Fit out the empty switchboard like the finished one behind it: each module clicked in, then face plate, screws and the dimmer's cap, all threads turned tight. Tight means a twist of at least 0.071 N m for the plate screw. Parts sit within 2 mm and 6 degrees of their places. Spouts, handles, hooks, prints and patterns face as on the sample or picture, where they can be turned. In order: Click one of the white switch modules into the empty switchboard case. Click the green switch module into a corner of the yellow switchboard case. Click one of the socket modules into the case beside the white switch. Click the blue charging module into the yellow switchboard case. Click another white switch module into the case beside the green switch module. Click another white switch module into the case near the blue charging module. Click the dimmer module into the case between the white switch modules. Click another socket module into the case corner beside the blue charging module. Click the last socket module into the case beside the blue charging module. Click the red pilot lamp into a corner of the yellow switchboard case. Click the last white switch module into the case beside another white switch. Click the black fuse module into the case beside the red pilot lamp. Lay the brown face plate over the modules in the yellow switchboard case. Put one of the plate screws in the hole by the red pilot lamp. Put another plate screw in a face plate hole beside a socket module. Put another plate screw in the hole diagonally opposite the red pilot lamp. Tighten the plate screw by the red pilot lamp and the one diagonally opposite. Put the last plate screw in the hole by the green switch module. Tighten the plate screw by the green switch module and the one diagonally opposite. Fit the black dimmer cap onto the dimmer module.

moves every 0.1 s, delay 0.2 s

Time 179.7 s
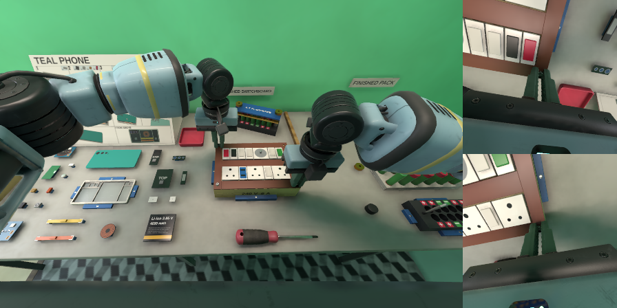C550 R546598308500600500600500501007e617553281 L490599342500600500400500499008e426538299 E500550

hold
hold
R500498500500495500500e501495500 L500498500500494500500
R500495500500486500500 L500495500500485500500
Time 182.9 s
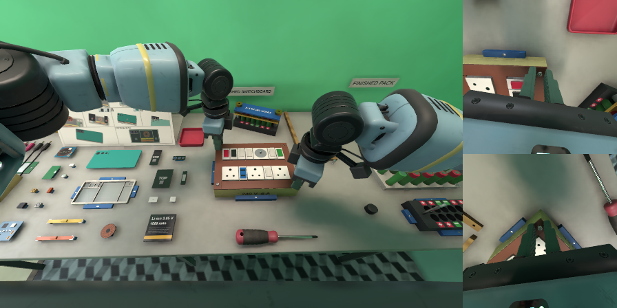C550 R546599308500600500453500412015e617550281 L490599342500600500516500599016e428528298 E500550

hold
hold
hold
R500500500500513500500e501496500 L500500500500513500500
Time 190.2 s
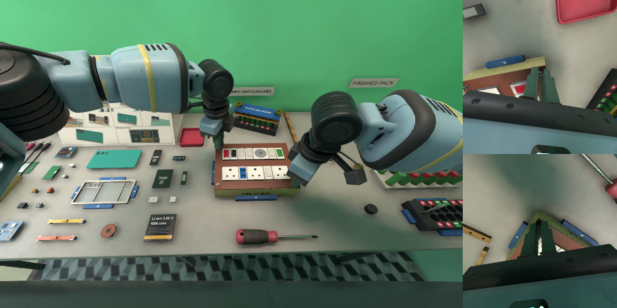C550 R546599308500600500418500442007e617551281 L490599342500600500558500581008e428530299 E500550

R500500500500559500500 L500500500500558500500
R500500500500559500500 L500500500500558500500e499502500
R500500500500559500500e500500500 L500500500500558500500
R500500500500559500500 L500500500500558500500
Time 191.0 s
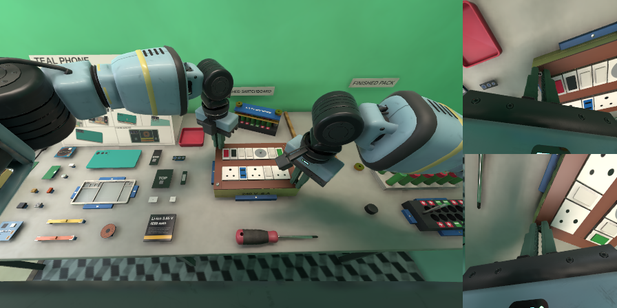C550 R546599308500600500458500591007e617553281 L490599341500600500573500431008e427534299 E500550

R500500500500559500500 L500500500500558500500
R500500500500560500500 L500499500500558500500e499503500
R500500500500560500500 L500499500500558500500
R500500500500559500500 L501499500500558500500e500502500
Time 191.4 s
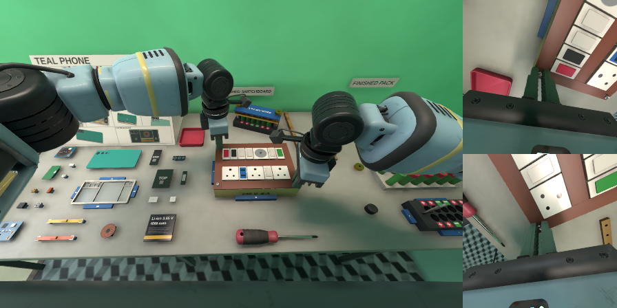C550 R546599307500600500543500590007e617554281 L490599342500600500495500400008e426536299 E500550

R500500500500556500500 L500500499500558500500
R500500500500545500500e500500500 L500500500500559500500e500500500
R500500500500531500500 L500500500500556500500
R500500500500519500500 L500500500500544500500
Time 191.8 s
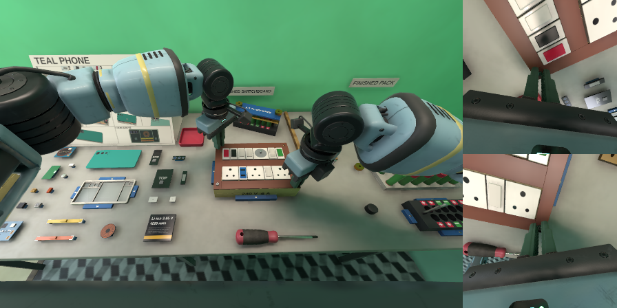C550 R546599307500600500596500528007e616555281 L490599341500600500421500438008e426536299 E500550

R500500500500512500500 L500500500500530500500
L500500500500519500500
L500500500500512500500
L500500500500506500500
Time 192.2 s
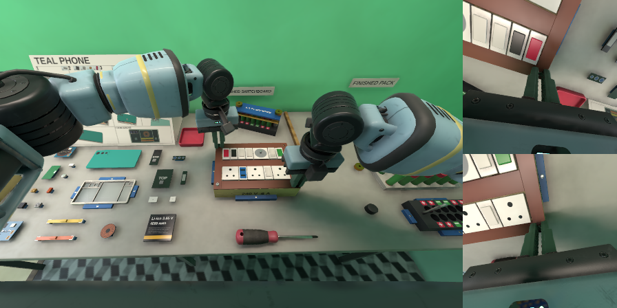C550 R546599307500600500600500502007e616555281 L490599341500600500400500491008e426538299 E500550

hold
hold
R500500500500500500510 L500500500500500500510
R500500500500500500509 L500500500500500500509
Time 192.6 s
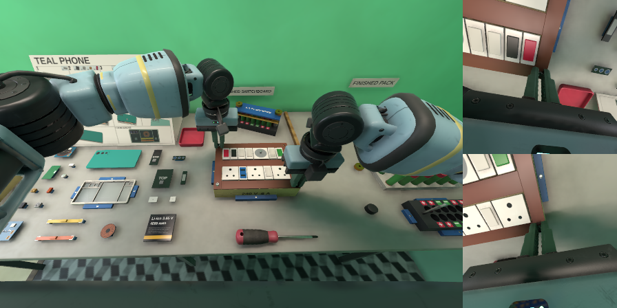C550 R546599307500600500600500502007e616555281 L490599342500600500400500499007e426538299 E500550

hold
hold
R500499500500495500500 L500498500500495500500e501495500
R500495500500486500500 L500495500500485500500
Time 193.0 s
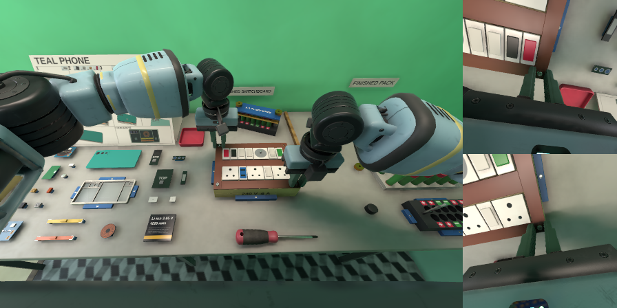C550 R546599307500600500600500502016e616555281 L490599341500600500400500499016e426538299 E500550

R500494500500473500500 L500494500500472500500
R500497500500458500500 L500497500500459500500
R500499500500450500500 L500499500500450500500e501495500
R500500500500447500500e501495500 L500500500500447500500
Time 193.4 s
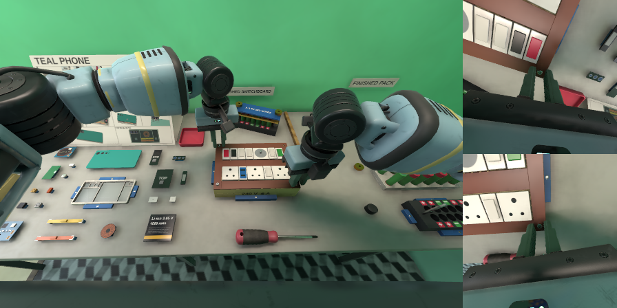C550 R546597307500600500595500531016e616554281 L490597342500600500405500469016e426536299 E500550

R500500500500446500500 L500499500500446500500
R500500500500447500500 L500500500500446500500
R500501500500447500500 L500501500500447500500e500499500
R500500500500446500500 L500500500500447500500
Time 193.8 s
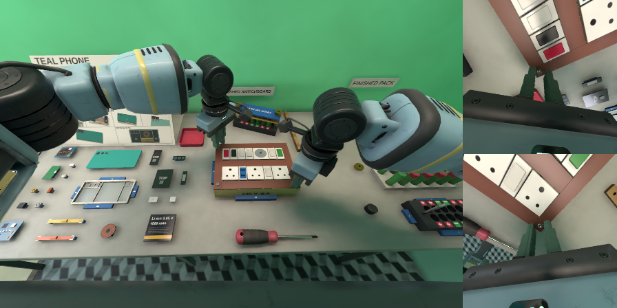C550 R545597308500600500545500589016e617553281 L490597342500600500455500411016e426535299 E500550

R500500500500446500500e500496500 L500499500500446500500e500495501
R500500500500447500500 L500499500500446500500
R501500500500447500500 L500500500500447500500e502495500
R500500500500447500500 L500501500500447500500
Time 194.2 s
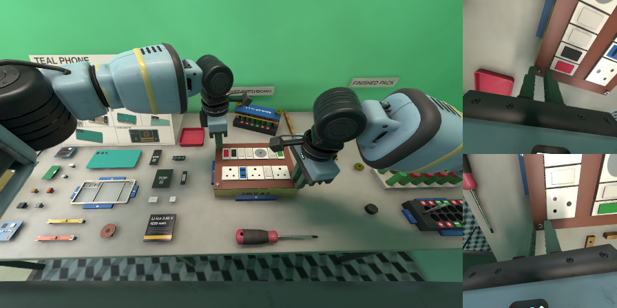C550 R545597307500600500467500594016e617552281 L490597342500600500533500405016e427533299 E500550

R500499501500446500500 L500500500500447500500
R500500500500446500500 L500501500500447500500e502496500
R500502500500454500500 L500502500500453500500
R500505500500466500500 L500504500500465500500
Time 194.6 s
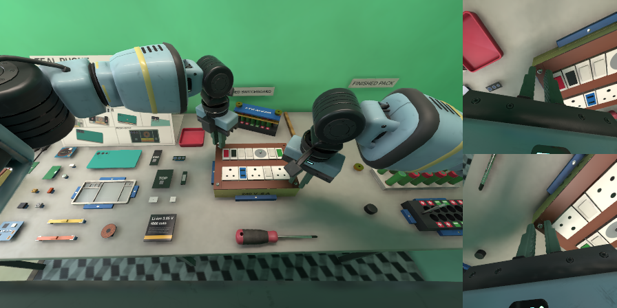C550 R546597308500600500409500542016e617552281 L490598342500600500590500457016e427532299 E500550

R500506500500479500500 L500506500500479500500
R500503500500491500500 L500503500500491500500
R500501500500498500500
hold
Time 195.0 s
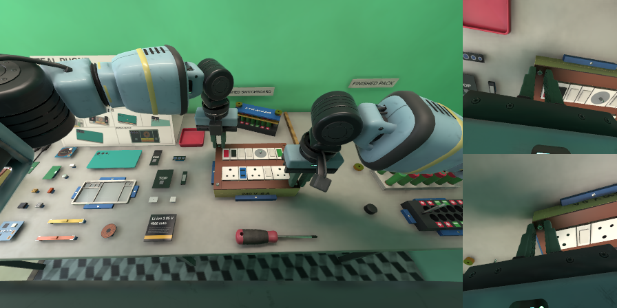C550 R546599308500600500400500499016e617553281 L490599342500600500600500501016e427532299 E500550

hold
R500500500500500500484 L500500500500500500484
hold
hold
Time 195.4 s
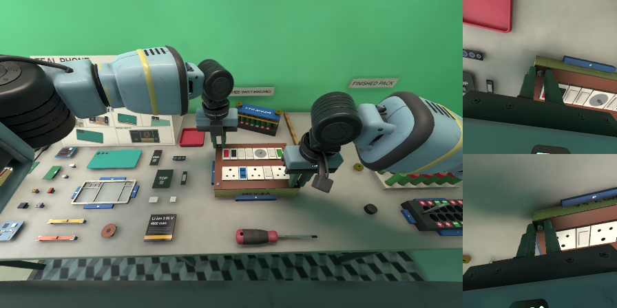C550 R546599308500600500400500499014e617553281 L490599342500600500600500501009e427532299 E500550

hold
R500500500500513500500 L500500500500512500500e501497500
R500501500500535500500e501499500 L500500500500533500500
R500501500500550500500 L500500500500548500500
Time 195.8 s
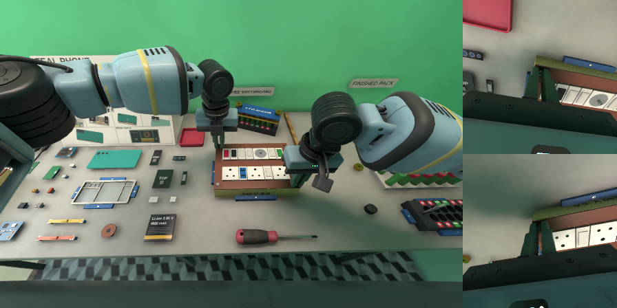C550 R546599308500600500400500506007e617553281 L490599342500600500600500495007e427532299 E500550

R500501500500556500500 L500500500500553500500
R500501500500556500500 L500500500500554500500e500505501
R500501500500556500500 L500500500500553500500
R500501500500557500500e500501500 L501500500500553500500e500502500
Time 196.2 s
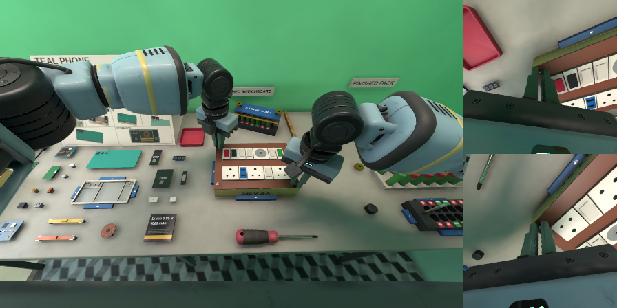C550 R546599308500600500433500574007e617553281 L490599342500600500570500428007e427533299 E500550

R500501500500557500500 L501500500500554500500
R500501500500556500500 L501500500500554500500
R500501500500556500500 L501500499499554500500e500502500
R500501500500557500500e500501500 L500500499499553500500
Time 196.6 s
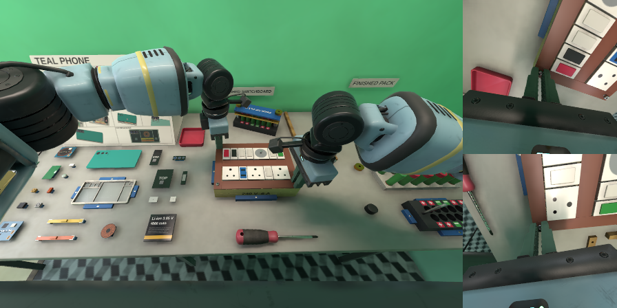C550 R546599307500600500509500600008e617554281 L490599342500600501498501400007e426535299 E500550

R500501500500557500500 L500500499500554500500
R500501500500549500500 L500500499500547500500
R500501500500537500500 L500500499500535500500
R500501500500524500500 L500500499500524500500
